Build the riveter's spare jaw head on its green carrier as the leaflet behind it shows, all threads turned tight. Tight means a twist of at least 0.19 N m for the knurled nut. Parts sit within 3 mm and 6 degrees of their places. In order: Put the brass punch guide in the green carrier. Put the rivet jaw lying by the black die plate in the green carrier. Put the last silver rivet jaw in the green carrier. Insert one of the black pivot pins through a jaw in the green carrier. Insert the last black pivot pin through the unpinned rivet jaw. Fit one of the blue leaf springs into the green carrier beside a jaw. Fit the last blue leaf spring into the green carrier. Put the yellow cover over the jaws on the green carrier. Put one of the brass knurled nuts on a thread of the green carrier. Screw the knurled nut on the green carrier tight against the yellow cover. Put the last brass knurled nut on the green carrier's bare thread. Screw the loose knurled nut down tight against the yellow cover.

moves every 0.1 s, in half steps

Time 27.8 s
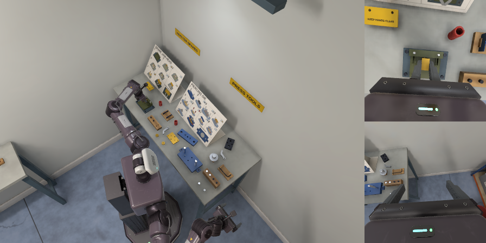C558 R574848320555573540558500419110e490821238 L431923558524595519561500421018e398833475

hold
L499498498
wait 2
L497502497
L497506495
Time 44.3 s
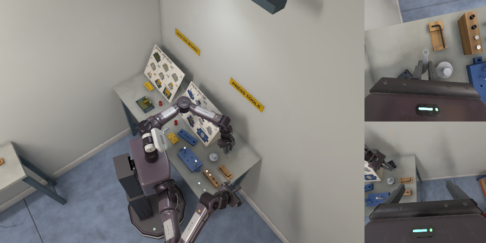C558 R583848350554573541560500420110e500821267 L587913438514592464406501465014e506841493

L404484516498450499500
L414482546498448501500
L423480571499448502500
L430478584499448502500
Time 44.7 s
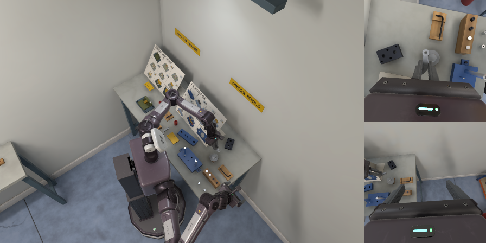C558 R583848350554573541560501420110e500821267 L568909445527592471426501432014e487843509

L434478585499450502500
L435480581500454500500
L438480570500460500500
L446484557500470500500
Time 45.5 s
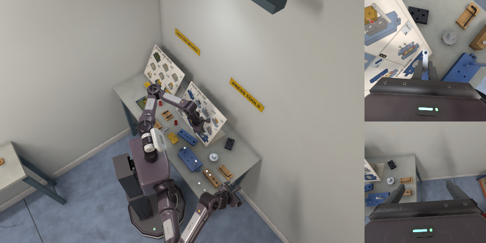C558 R583848350554573541560500420110e500821267 L546903471537592488469500405014e459843519

hold
L498498499
hold
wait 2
L501498498
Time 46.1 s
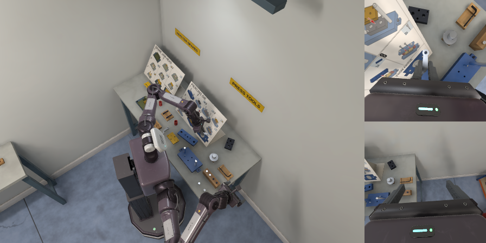C558 R583848350554573541560500420110e500821267 L546903471537592488469500405014e459842519

hold
hold
hold
B499503504
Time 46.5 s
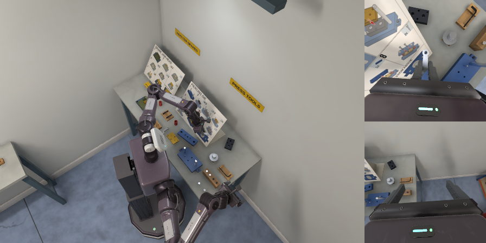C558 R583848350554573541560500420110e500821267 L547903471537592488469500405014e459842518

B494511514
B487522529
B480533544
B475542556
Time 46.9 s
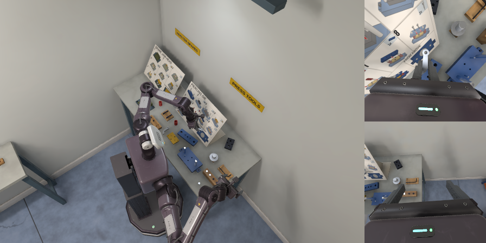C558 R579849366550573546566501425110e502821278 L533903484537592491477500403014e440842525

B470549563
B468552568
B467552570
B469550567
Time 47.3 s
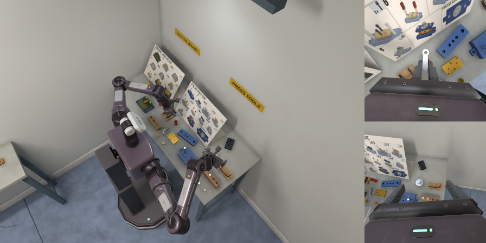C558 R558848409541573554580500440110e502821305 L488903515539592499497500400014e391842535

B472545561
B476538552
B481530541
B488520526
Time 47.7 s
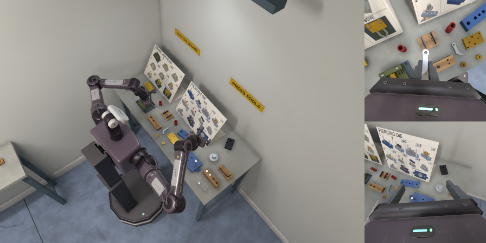C558 R537848436532573560588500453110e498821327 L453903530539592504512500401014e351842535

B496508511
L507500495501500501500
hold
hold
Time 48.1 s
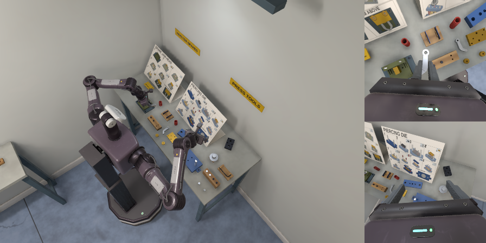C558 R535849441530573561590501455110e497821329 L447903532538592506515500401014e348843535

hold
L489496500
hold
hold
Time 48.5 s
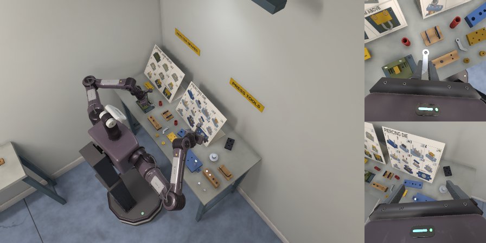C558 R533848441530573561590500456110e497821329 L446903532539592506515500401014e347842535

hold
hold
L489504506500494500500
L477510516500488500500
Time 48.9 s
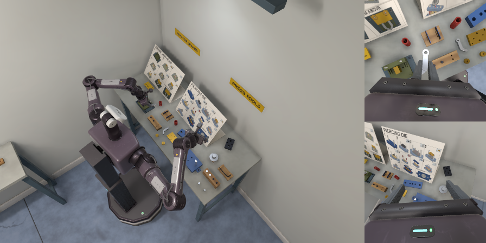C558 R534848441530573561590501456110e497821329 L446903533538592507517500401014e346843535

L466518528500480500500
L457526537501470499500
L455528540501466499500
L455528540500466500500
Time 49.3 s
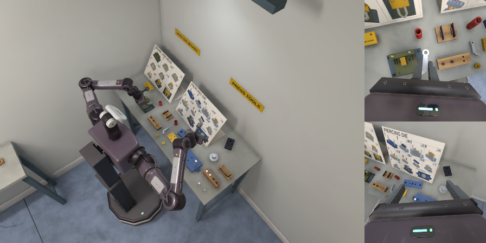C558 R533848441530573561590500456110e497821329 L437909540537592515536500407014e339844532

L456528538500466500500
L460530534500468500500
L470534524501472499500
L479536516501478499500
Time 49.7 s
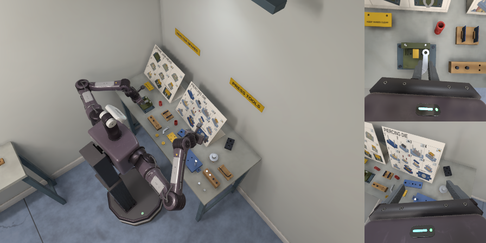C558 R533848441530573561590500456110e497821329 L430915547533592522556500417014e334845529

L490528507500488500500
L496518502
L499508499500498500500
hold
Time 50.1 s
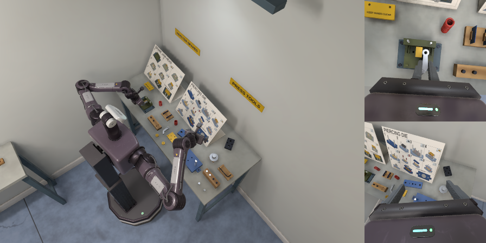C558 R534848441530573561590500456110e497821329 L428921549531592524562500422014e334846529

hold
L501504499501498499500
L504510498
L501512499
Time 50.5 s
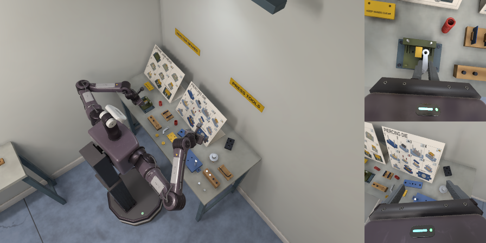C558 R533848441530573561590500456110e497821329 L429922549531592525563500423014e334847529

L501512499
L499514499
L499516499
L499514499
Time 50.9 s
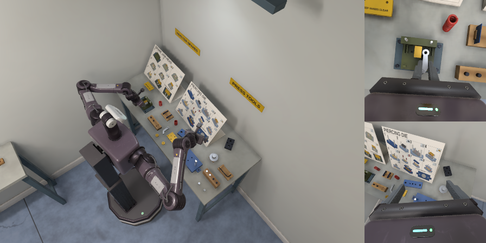C558 R533848441530573561590500456110e497821329 L429926549531592525563500423014e334848529

L499514499
L499512499
L499508499
hold
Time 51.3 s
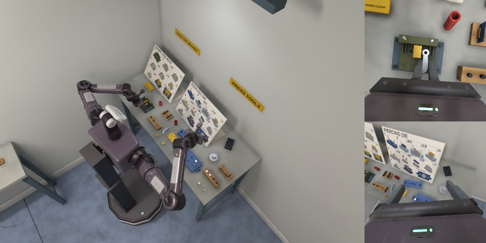C558 R533848441530573561590500456110e497821329 L429928549531592525563500423014e335848529

L499502499
hold
hold
L496502499
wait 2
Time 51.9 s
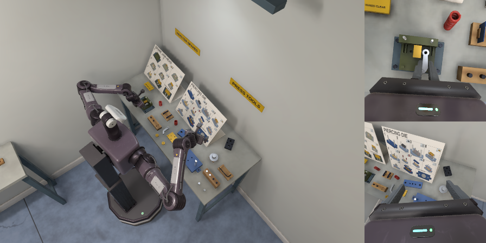C558 R534848441530573561590500456110e497821329 L429928549531592525563500423014e335848529

L499498499
hold
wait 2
L499498499500500500510
L499498499500500500508
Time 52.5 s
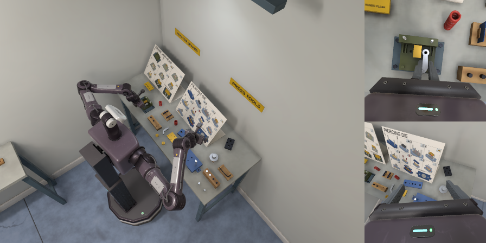C558 R533848441530573561590500456110e497821329 L429928549531592525563500423014e335848529

hold
hold
hold
hold
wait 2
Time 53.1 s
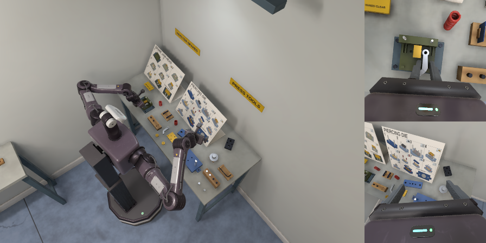C558 R533848441530573561590500456110e497821329 L429928549531592525563500423022e335848529

L497490500
L496478499
L500458494
L507442490500498500500
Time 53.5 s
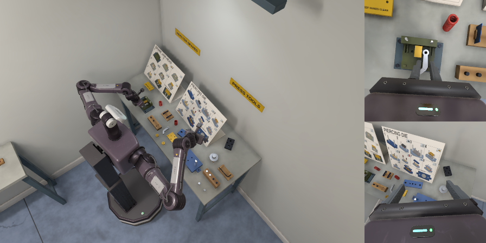C558 R533848441530573561590500456110e497821329 L429924549531592525563500423022e334847529

L520446475
L535462456
L552482439499498501500
L564494426497498503500e596494538
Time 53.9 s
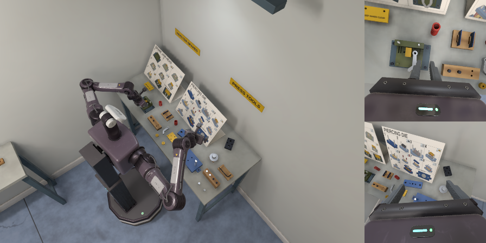C558 R533848441530573561590500456110e497821329 L434915542531592525564500423022e343847533

L568498418497498503500e607480537
L567498420e614462527
L565500418499498501500e625450515
L564498420497496503500e626442503
